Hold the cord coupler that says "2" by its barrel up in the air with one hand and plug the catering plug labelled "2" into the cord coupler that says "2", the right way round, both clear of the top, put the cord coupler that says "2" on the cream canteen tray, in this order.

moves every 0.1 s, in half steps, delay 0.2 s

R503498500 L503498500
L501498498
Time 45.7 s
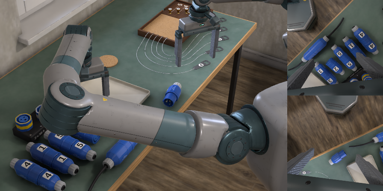C539 R549745605500600500408500461128e634685616 L456746537500600500408500461128e459672452

L497498495500498500500
L490498490502494501500
L481498482503490500500
R502498497 L471498475503484500500
L462500470504480498500e496528469
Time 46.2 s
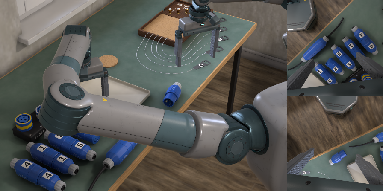C539 R549745605500600500408500461128e634685616 L454746536500600500409500458128e459673450

L454506464504476498500e496534464
L451510459505474497500e495544458
L449516455505472497500e493554457
L450524456505470497500e492562461
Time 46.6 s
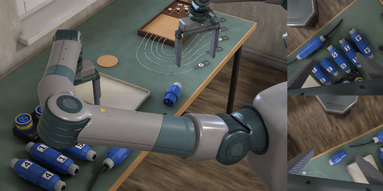C539 R549745604500600500408500461128e634685616 L448747531501600503414503449128e458680443

L452532457505470494500e492570465
L456538463503470492500
L460544466503470490500
L467550474503472490500e490584487
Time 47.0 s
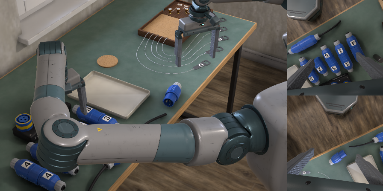C539 R549745604500600500408500461128e634685616 L439751524504600507425508435128e457692436

L474554482501474488500e488586499
L482556491499476489500e489586504
L488556499499480489500e486582517
L497554508499482489500e487586523
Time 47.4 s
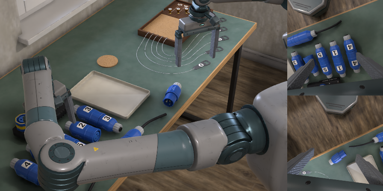C539 R549745604500600500408500461128e634685616 L433760521510599510437514424128e455705435

L499550514497486490500e488582529
L502546520499488492500e489576537
L506538525498490493500e490566538
L507532526498492493500e491554541
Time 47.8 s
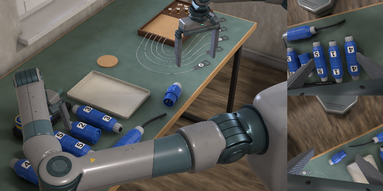C539 R549745604500600500408500461128e634685616 L431770523516598510447517417128e453717438

L507524526498494496500
L507518521498496496500
L506512515
L505506509
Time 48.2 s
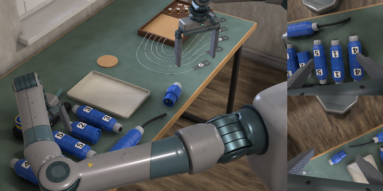C539 R549745605500600500408500461128e634685616 L432775527519598510451518415128e452724443

hold
hold
hold
hold
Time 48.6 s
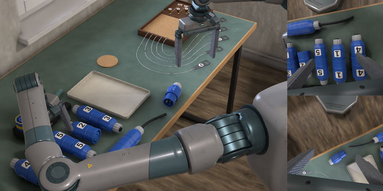C539 R549745604500600500408500461128e634685616 L432776528520598509451518414128e452726445

hold
hold
L505496497
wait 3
L503496500
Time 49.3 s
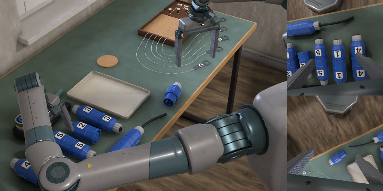C539 R549745604500600500408500461128e634685616 L433776528520598509451518414128e452726445

R502502504500504500500 L504496508499500502500
R500508510500508500500 L507496521498498503500
R494518523500516500500 L514496544498498506500
R490528535500522500500 L520494569495498509460e493548581
R485540549502530501500 L527494595495498513460e491542605
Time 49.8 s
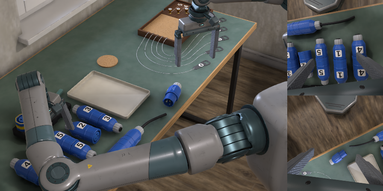C539 R549746606500600500406500465128e633686616 L433776531518598509452516414128e452729449

R483548558502538501500 L531490613493498515460e491524622
R481554564502542501500 L534488623492496517483e493504629
R479554565502544501460 L535488624492496517500e496486629
R479556565502544501460 L533496617494496518500e500480620
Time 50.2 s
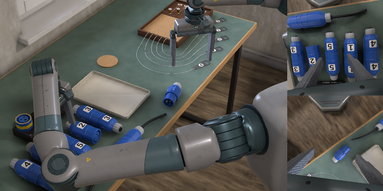C539 R545755617500600500401500487128e631690616 L438775551510599504452508412071e450734467

R478556564502544501460 L530508605495498516500e504478605
R477556566502544501472 L522528583496498512500e506482581
R479556565502544501500 L517546559498498509500
R482560559502540501500 L510558533
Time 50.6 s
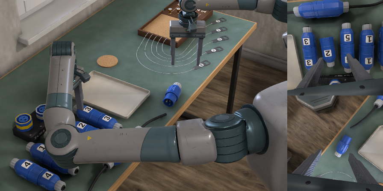C539 R542764626501600500400501510059e626696616 L442777567502600500453501412071e450731485

R484566553502536501500 L506560515
R488574541502528501500 L503542502
R492578529502520501500 L503522500
R496576518
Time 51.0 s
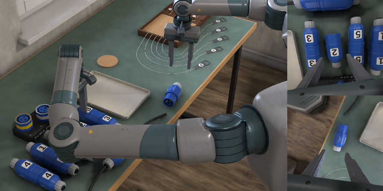C539 R538775636501600499405501531060e621704615 L443786571500600500454500411071e451733488

R499566507
R502542501
hold
hold
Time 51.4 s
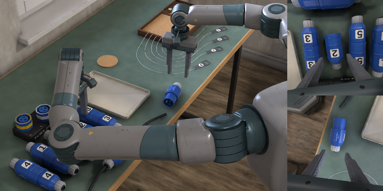C539 R537787638500600500406500535060e619711614 L443787571500600500454500411071e451734487

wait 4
R504496498
R505496497
hold
hold
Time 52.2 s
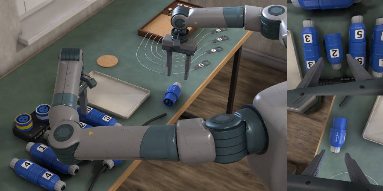C539 R538787638500600500406500535060e620711615 L443787571500600500454500411071e451734487

hold
R501506498 L503504500500500500496
R501516498 L503514500
R500538497500502500500 L503536500500502500500
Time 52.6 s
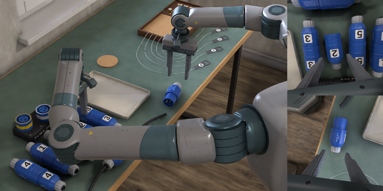C539 R538787638500600500406500535060e620711615 L443787571500600500454500411069e451734487

R500556497 L503556500
R500570497 L503568500
R501572498 L503570500
R501560498 L503558500499500502500
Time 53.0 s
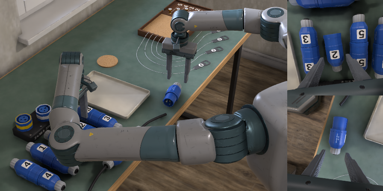C539 R537796638500600500407500536060e619716614 L443796571500600500453500412067e452737487

R503542500 L504542498
R504522498 L504522498500500500500
R504508498502500501460 L502508497500500500460
R504500498500500500460 L501498498500500500460
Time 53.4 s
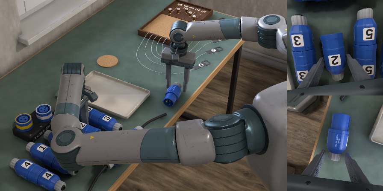C539 R537804638500600500407500536060e618721614 L444804571500600499453500412067e453740487

R503496500500500500460 L501496498500500500460
R503496500500500500490 L503494500500500500490
R503496500500500500490 L503494500500500500490
R503496500500500500490 L503494500500500500490
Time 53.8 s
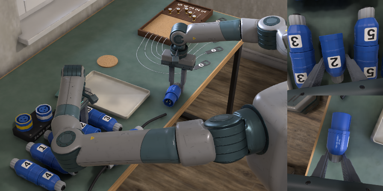C539 R537805638500600500407500536034e618721614 L443805571500600499453500412057e453740487

hold
R502496497
hold
hold
hold
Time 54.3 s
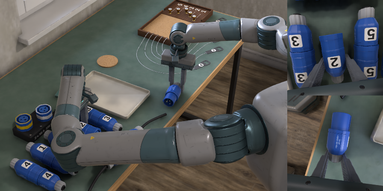C539 R537805638501600500407500536034e618721614 L444804571500600499453500412057e453740487

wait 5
R503488500 L503486500
R503474500 L503474500
R503448500 L503448500
R502424497 L504424498
R502400497500502503500 L504398498
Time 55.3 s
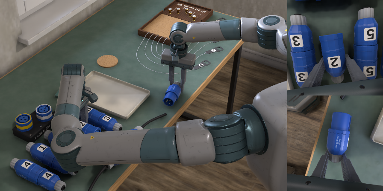C539 R537803638501600500407500536034e618719614 L444802571500600499453499412057e452739487

R501390496502502504500 L504386501499498502500e496458522
R501398493507506508500 L509396505496492502500e498458532
R497416488511510511500 L518414509492486501500e501456541
R494440488516516518500 L527442514487480500500e505462552
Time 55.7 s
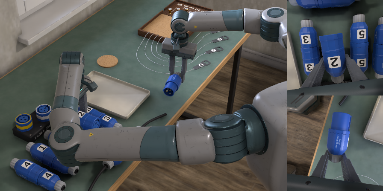C539 R537785637498600502407498537034e621709615 L444784572500600499454499411057e451733489

R492462484520520523500 L534460519484476500500e508464557
R491476483523524526500 L537474521484472500500e511464564
R489482479525524527500e537474511 L540480524483470502500e514468564
R489482479526526528500 L540484524483470502500e516468564
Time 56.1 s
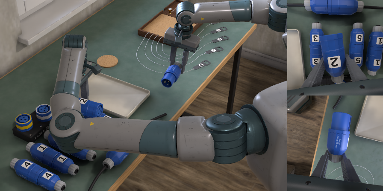C539 R536778636490599512412485545034e629703618 L448777574500600492464493407057e452726497

R490484477526524528500 L541486522483470502500e518466565
R490484477525524530500 L541486522483470499500e521468564
R492484478525524530500 L541484522483470499500e522464563
R490482477525524530500 L543484523484470500500e524466564
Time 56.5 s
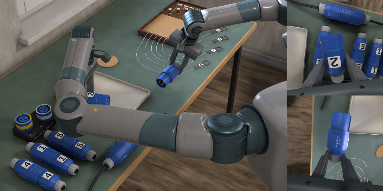C539 R533775633477593530423464553034e633698619 L454775578502598482481483403057e455721507

R492482478526526528500 L542484525483470502500e525464565
R492480478526526528500 L542484525483468502500e529466566
R492480478526526528500 L542484525483468502500e532464566
R493480479528524529500 L543484523483470502500e534468564
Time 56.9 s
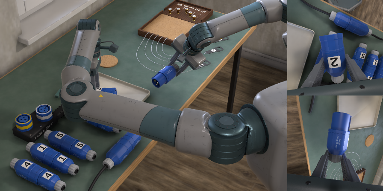C539 R531773629468581549441442556034e633698619 L462773583506596472501472404057e459714517

R494482478528524529500 L543484523483470502500e536468564
R494480478528526529500 L543484523482470501500e541468565
R493480477526526528500 L543484523483470502500e542468563
R490480477525524527500 L540484524484472500500e541474558
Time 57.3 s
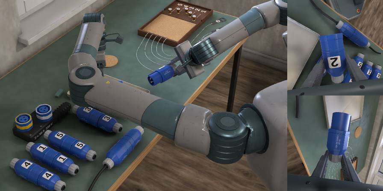C539 R530770626464568564457427553034e627700617 L467771587510593464516463408057e464709526

R484480475524520524500 L535484520486474502500e539476554
R473484473518516519500 L529488515489480501500e534482544
R464490472513512513500e432504464 L520490510494486501500e524486534
R458492475e434484461 L513494505497492500500e517494521
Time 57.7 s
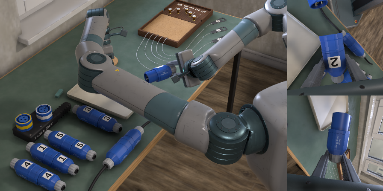C539 R527767622465551578478414546034e617704613 L474769591517589457531454417057e470704535

R460494476e444482464
R474496485e467488477
R488496493500500503500e483500489
hold
